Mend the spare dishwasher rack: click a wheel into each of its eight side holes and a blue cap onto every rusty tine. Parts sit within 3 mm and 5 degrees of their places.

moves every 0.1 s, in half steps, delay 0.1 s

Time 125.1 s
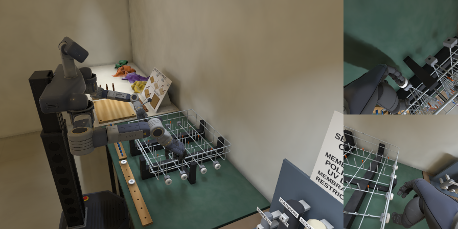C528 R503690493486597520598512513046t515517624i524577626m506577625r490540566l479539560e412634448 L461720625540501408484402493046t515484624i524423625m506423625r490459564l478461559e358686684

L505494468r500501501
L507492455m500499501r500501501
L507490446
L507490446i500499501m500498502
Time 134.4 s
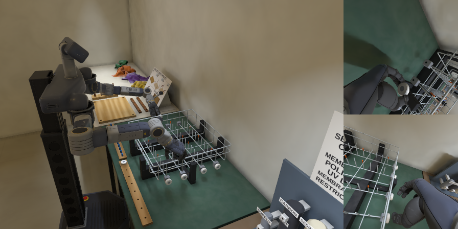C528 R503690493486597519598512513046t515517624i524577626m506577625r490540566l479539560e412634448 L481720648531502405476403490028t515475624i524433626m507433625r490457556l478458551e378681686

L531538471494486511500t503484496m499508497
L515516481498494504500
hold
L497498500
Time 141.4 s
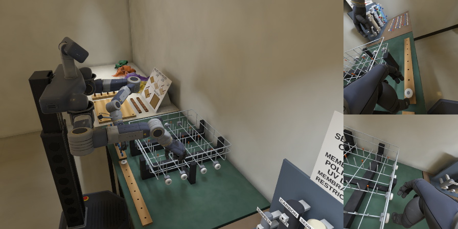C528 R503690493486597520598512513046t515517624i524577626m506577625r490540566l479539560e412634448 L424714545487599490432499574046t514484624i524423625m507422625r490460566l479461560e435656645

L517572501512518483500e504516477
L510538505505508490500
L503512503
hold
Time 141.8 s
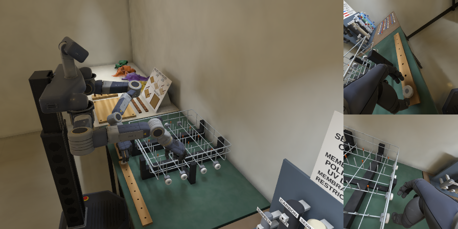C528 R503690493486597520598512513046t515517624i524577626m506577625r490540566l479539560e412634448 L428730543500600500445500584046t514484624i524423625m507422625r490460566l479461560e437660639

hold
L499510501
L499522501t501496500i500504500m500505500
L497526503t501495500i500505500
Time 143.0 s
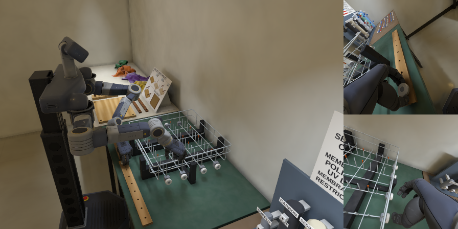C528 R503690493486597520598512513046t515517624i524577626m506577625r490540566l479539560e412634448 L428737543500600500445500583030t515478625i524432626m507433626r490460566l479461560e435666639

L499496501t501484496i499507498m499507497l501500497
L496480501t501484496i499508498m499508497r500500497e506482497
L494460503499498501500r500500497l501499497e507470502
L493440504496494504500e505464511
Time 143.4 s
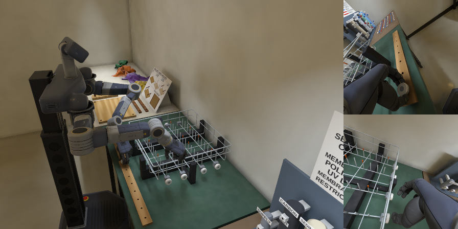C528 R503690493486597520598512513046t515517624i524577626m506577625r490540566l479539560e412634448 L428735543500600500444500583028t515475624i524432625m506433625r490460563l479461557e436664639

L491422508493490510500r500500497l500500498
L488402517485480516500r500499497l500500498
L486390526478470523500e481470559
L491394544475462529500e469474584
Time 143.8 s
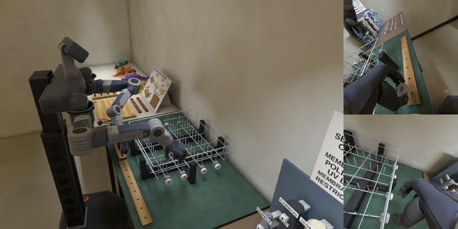C528 R503690493486597520598512513046t515517624i524577626m506577625r490540566l479539560e412634448 L426716545491599490435501576028t515475624i524433625m506433625r490460559l479460553e435657645

L498404562473460533500r500499498l500499498
L511422588471460533500
L525438608472460532500
L533452620475464529500i499508498r500499499l500499499e357512625
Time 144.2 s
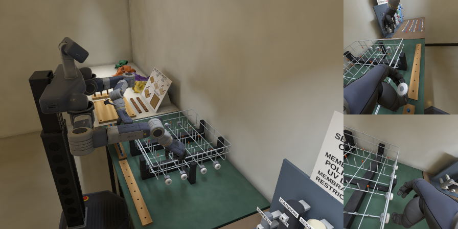C528 R503690493486597520598512513046t515517624i524577626m506577625r490540566l479539560e412634448 L427696561474590465415496552028t515475624i524433625m506433625r490459557l478459551e423654668

L537464624476466527500e345516601
L541472626478468526500
L542476625479470525500
L544480626479472522500
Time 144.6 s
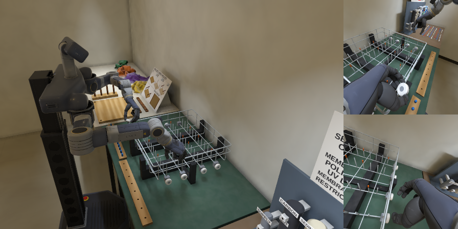C528 R502690493486597520598511513046t515517624i524577626m506577625r490540566l479539560e412634448 L436687587470576442406485530028t515475624i524433625m506433625r490458556l478458551e390659690

L545486627481474521500
L548490625481472523500e442518502
L550496623479470525500e462510500
L554504619478468526500e482510498
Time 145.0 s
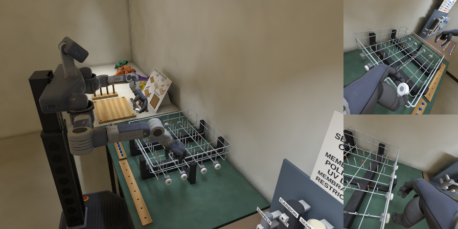C528 R503690493486597520598512513046t515517624i524577626m506577625r490540566l479539560e412634448 L447684614472560425405472512028t515475624i524433625m506433625r490458556l478458551e370666693

L560512617478466526500e500508497
L566522611476464527500e516508496
L570534601473462530500e528510495
L576550587472460532500t500485496r499499499e540514493
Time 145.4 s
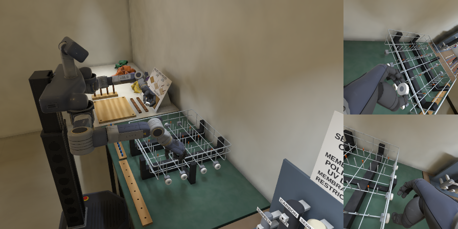C528 R503690493486597519598511513046t515517624i524577626m506577625r490540566l479539560e412634448 L462687639484540410412453495028t515475624i524433625m506433625r490458556l478458551e369668693

L581564575471458533500e550518489
L584578555472456534500
L584588537473456533500
L584592523473458530500
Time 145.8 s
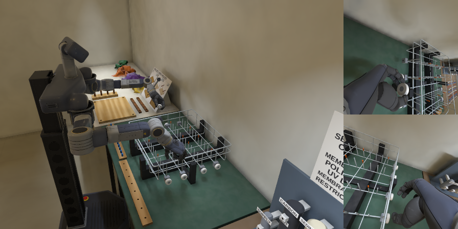C528 R503690493486597519598512513046t515517624i524577626m506577625r490540566l479539560e412634448 L481701654507517402431429483028t514475624i524433625m506433625r490457556l478458551e379673690

L582590514473460530500
L578584501478464529500e573520461
L571576491481470523500e571514459
L554558479487478515500
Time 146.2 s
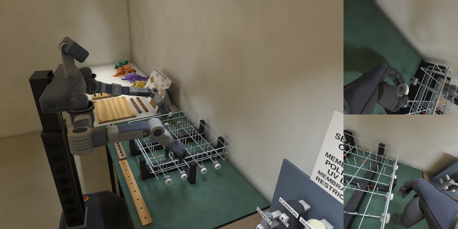C528 R503690493486597519598512513046t515517624i524577626m506577625r490540566l479539560e412634448 L502722656534501406456412483028t514475624i524433625m506433625r490457556l478458551e398680680

L538538473494486508500
L518518481498494504500
hold
hold
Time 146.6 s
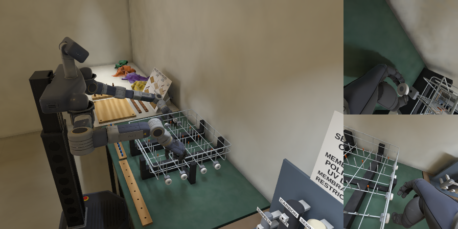C528 R503690493486597520598512513046t515517624i524577626m506577625r490540566l479539560e412634448 L508728652540500408461409484028t514475624i524433625m506433625r490457556l478458551e402682676

hold
L505498490501498499500
L511498479
L511498473500498500500
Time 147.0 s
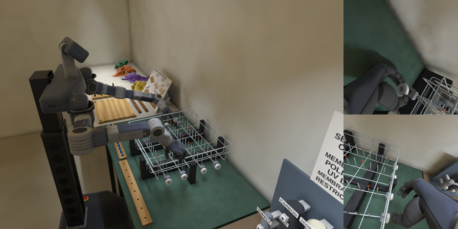C528 R503690493486597519598512513046t515517624i524577626m506577625r490540566l479539560e412634448 L509728651540500409461410482028t514475624i524433625m506433625r490457556l478458551e402682676

L511498476
L508498479
L506498483
L503498486
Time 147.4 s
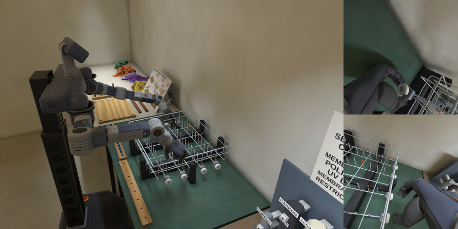C528 R503690493486597520598512513046t515517624i524577626m506577625r490540566l479539560e412634448 L511728646541500409461410482028t514475624i524433625m506433625r490457556l478458551e404683674

L503498489
hold
L499498499
hold
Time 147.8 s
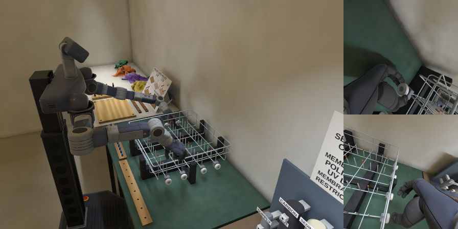C528 R503690493486597520598512513046t515517624i524577626m506577625r490540566l479539560e412634448 L512728644541500409461410482028t514475624i524433625m506433625r490457556l478458551e405683673

hold
L499498499t501492499i499504499m500504499
Lt499500500i500501500m500501500
Lt500501500i500498500m500499500
Lt500502500i500497500m500497500
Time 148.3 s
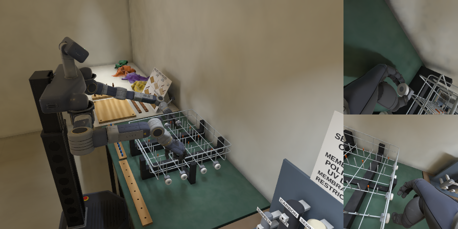C528 R503690493486597519598512513046t515517624i524577626m506577625r490540566l479539560e412634448 L512728644541500409461410482030t514477624i523432625m506432625r490457556l478458551e404683673

L497498500t500503500i500496500m500496500
L496498504t501507500i500493500m500492500r500501502l500501501
L490496512t501506500i500494500r501503503l501503503
L485494519i500495500r500502506l501502505
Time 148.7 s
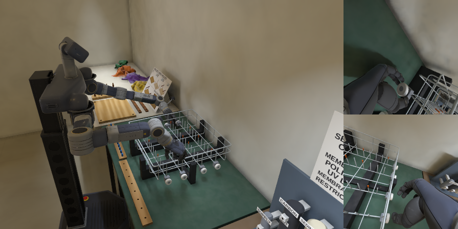C528 R503690493486597520598512513046t515517624i524577626m506577625r490540566l479539560e412634448 L512727644541500409461410482041t514481624i524426625m506426625r490458557l478459551e404683673

L484486515500502500500r500501504
L484474509500504500500m501500500
L484470501r500500502l500499503e488484517
L486472494r500500502
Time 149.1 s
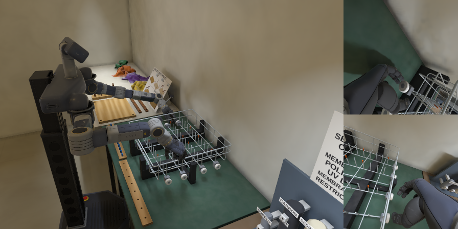C528 R503690493486597520598512513046t515517624i524577626m506577625r490540566l479539560e412634448 L509724647540500408461410483046t514484624i524423625m506423625r490459561l478461556e402682676

L493482490r500500502l500500503
L499492487r500500502
L504496475r500500502
L506494459m500499500r500500502
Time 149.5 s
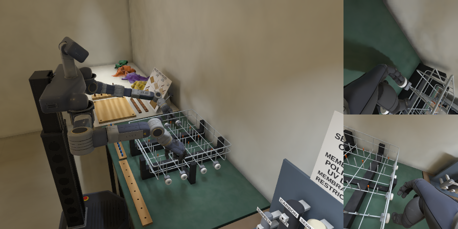C528 R503690494486597519598512513046t515517624i524577626m506577625r490540566l479539560e412634448 L508721645541501409461410482046t514484624i523423625m507424625r490460564l478461559e399680679

L508492444
L508492432m499499501
L507492434
hold
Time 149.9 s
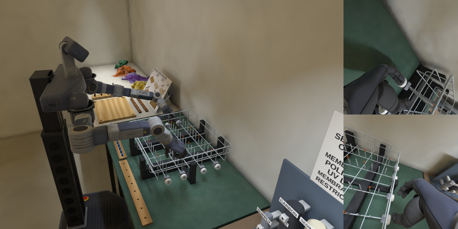C528 R503689495486597519598511514046t515517624i524577626m506577625r490540566l479539560e412634448 L509721645544503410462410479047t514484624i524422625m507422623r490460566l478461559e398680679

Li500501501m499500503
hold
Li500501502m499500504
Rt500497501i499505501m500495498 L504492434490512498500
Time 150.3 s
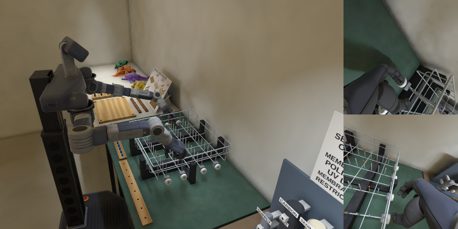C528 R502689495486597519598511513046t515517624i524577626m506577625r490540566l479539560e412634448 L509721645544504411463410477046t514484624i524423625m507423624r490460566l478461559e399679679

Rt500488501i497514501m499480487 Lm499499504
Rt500479500i495523499m499472472
Rt500476498i494523497m500473458
Rt500482498i494515497m501486464
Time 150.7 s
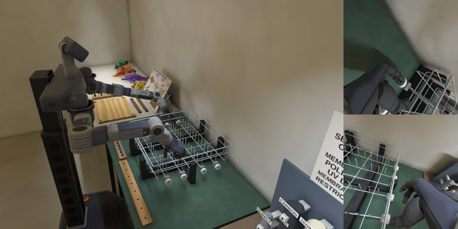C528 R502689495486597519598511513058t515501625i520595626m504553604r490540566l479539560e412634448 L509721645544505410463410477046t514484624i524423626m507423625r490460566l478461559e399679680

hold
Rm500499492
Lm498498504
R496502498500498500500t500508501i500496501 L505494438
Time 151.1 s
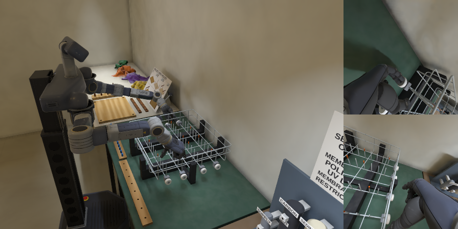C528 R502689495486597519598511513071t515488623i515605624m506543575r490540566l479539560e412634448 L509721645544505410463410477046t514484624i524423626m507423625r490460566l478461559e399679680

R474498527501486499500t500516501i500488501m500500499 L501496472i501500500e516508485
R450494561504472496500t500515501i500488501 L491498508i500500499e513504491
R432490585504462493500t500513500i500490500 L476492533494508497500
R422488601502456493500t500513500i500490500e494506497 L459484550500508494500
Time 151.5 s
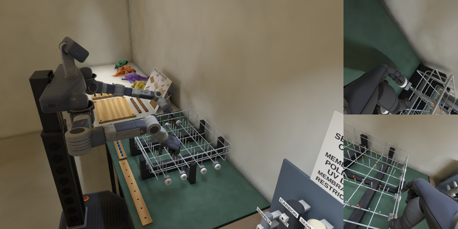C528 R493688505486597518595508531048t515504624i515592625m506543574r490540566l479539560e408635447 L508720647539502408461410481047t514484624i524423625m505421628r490460566l478461559e399679679

R418488609502456493500t500514500i500488500e503504500 L443472559512514486500m501501498
R418488612503456494500t500514500i500489500e513506502 L435460550522522477500m501502497
R420490610503456494500t500510500i500489500e527512505 L437456529529528473500m501501497
R423494605504456493500t500508500i500488500e536506513 L443456509534530471500
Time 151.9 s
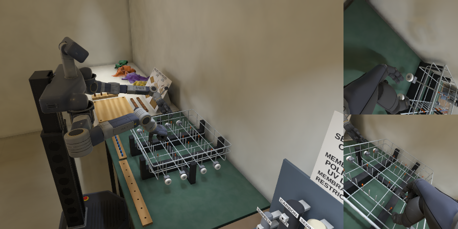C528 R478686527485598515581504558027t515519624i515580626m506543574r490540566l479539560e409636447 L495713658529510405448418476046t514484624i523423625m506423626r490460566l478461559e391677684

R423498602506458495500t500508500i500488500e546506517 L445460497536530472500
R421498603504458496500t500501499i500496499e560506523 L445462494536530472500
R420498605503458494500t500507498i500492498m500500498r500500498l500500498e572496536 L445466494534530471500
R420502605504458493500t499500500i500499500m500501500r499500500l501500500e579494549 L445472494532528473500
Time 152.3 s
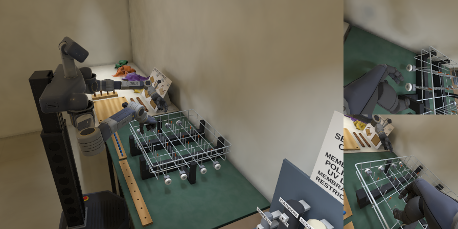C528 R461686551485598512558499582015t515526624i516568625m506543574r490540566l479539560e420637451 L483706657511532406426440471046t514484624i523423625m506422625r490460566l478461559e379673690

R420504605504458493500t500504499i500494499m500500499r500500499e586496560 L455478496526522478500
R420506605503460494500t501508499i501491498m500500497r500501498l500501498e594494574 L469484496518516484500
R421508603503460494500t500499500i499500500m500500501r500500501l500500501e594494592 L485490495509508492500
R421512603503460494500t500503500i500498500m500500501r499500500l500500499e590494605 L494496497
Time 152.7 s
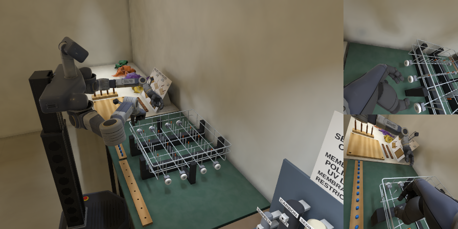C528 R443687575487599509529495596005t516532623i516560624m506543571r490541564l479540558e439634464 L474702657504547412414457474046t514484624i523423625m506422625r490460566l478461559e370672691

R421516603504462493500t499495501i499505501m500500503r500499502l500499502e581498622
R421518603504462493500t500503500i500497500m500500501r501500500l501500500e569504633
R420522602503462494500t501509498i501491498m500500497r500500497l500501498e555510643
R420526602504464496500t501514496i502487496r500500497l501500497e539518644
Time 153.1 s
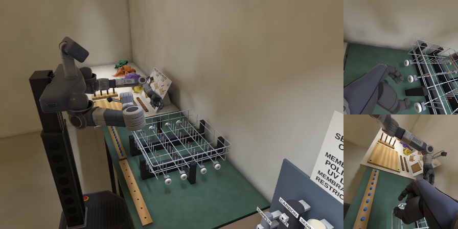C528 R426691598489599507498493600007t515531623i516562625m506543574r491540565l479539559e457633491 L474702657504547412414457474046t514484624i523423625m506422625r490460566l478461559e370672691

R422532601504466496500t499496501i499505501m500500501r500500501l500500501e523526642
R424538598503468494500t499491503m500500502r500500502l500500502e508534640
R427542595503468494500l500500502e493542636
R429546594504468496500t500496501m500500501r500500501l500500501e480544625
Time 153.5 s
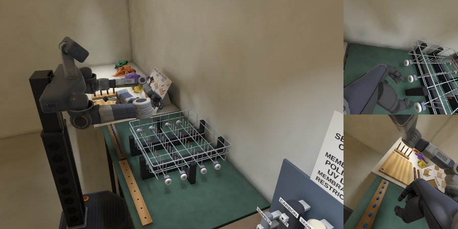C528 R407700624491599506469492595008t515530624i515564625m506543573r490540565l479539559e462641531 L474702657504547412414457474046t514484624i523423625m506422625r490460566l478461559e370672691

R432550591506468495500e469548616
R435554586503470494500e460556606
R441558577503472494500e454556592
R448564570504476496500e451560576
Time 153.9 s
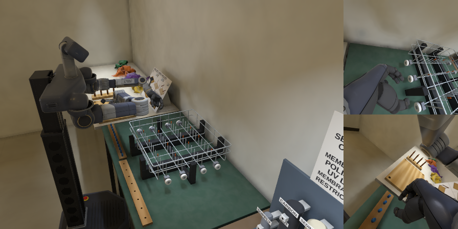C528 R394710641493600505449492586010t515529624i515565625m506543574r490540566l479539560e457649550 L474702657504547412414457474046t514484624i523423625m506422625r490460566l478461559e370672691

R458568558503480497500e450560563
R469568543503482497500e456556544
R482562525503488497500e467550526
R491552511501492499500e477540513
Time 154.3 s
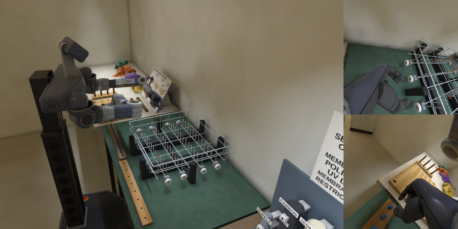C528 R386725653494600506436492577010t515529624i515565625m506543574r490540566l479539560e446661565 L474702657504547412414457474046t514484624i523423625m506422625r490460566l478461559e370672691

R497530503
R499510499
hold
hold
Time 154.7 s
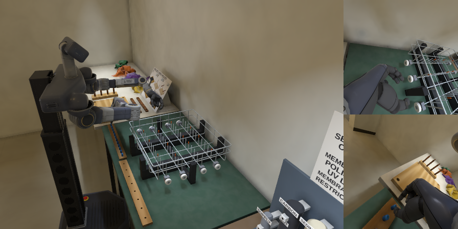C528 R385731654494600506434492575010t515529624i515565625m506543574r490540566l479539560e443666567 L474702657504547412414457474046t514484624i523423625m506422625r490460566l478461559e370672691

hold
hold
L499498496
hold
R499498499 L499500496
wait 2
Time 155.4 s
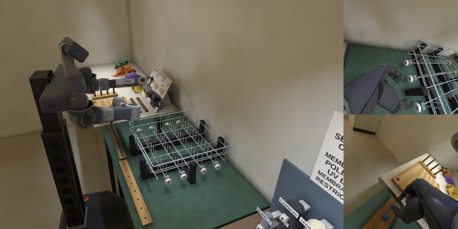C528 R385731655494600506434492575010t515529624i515565625m506543574r490540566l479539560e443666567 L474702657504547412414457474046t514484624i523423625m506422625r490460566l478461559e370672691

hold
R500510500
R501520501
R500526500
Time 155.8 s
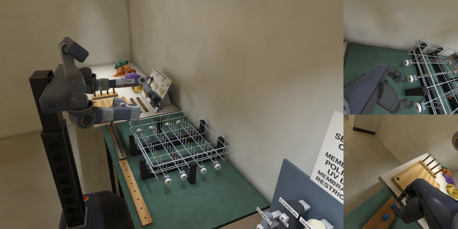C528 R385733655494600506434492575010t515529624i515565625m506543574r490540566l479539560e442667567 L474702657504547412414457474046t514484624i523423625m506422625r490460566l478461559e370672691

R499526499t500504500i500496500
R499518499t500505500
R500510497t500505500i501495500
R500504497t500505500i501495500
